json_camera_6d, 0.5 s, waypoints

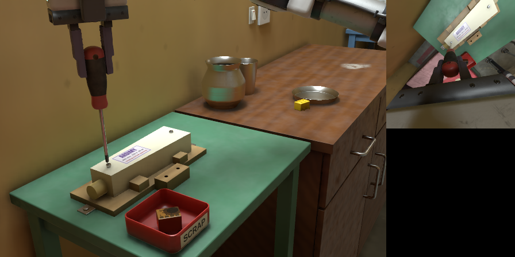R -155 -97 659, 3 92 39, 90 -19 39, 31. Base. Camera 1179, -3 -92 -39
{"arm": {"position": [-0.155, -0.097, 0.659], "rotation": [-0.429, -0.337, 0.838, 0.903, -0.189, 0.386], "gripper": 0.031}, "base": [0.000, 0.000, 0.000]}

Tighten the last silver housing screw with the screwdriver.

{"arm": {"position": [-0.153, -0.089, 0.664], "rotation": [-0.548, -0.307, 0.778, 0.836, -0.239, 0.495], "gripper": 0.021}, "base": [0.000, 0.000, -0.001]}
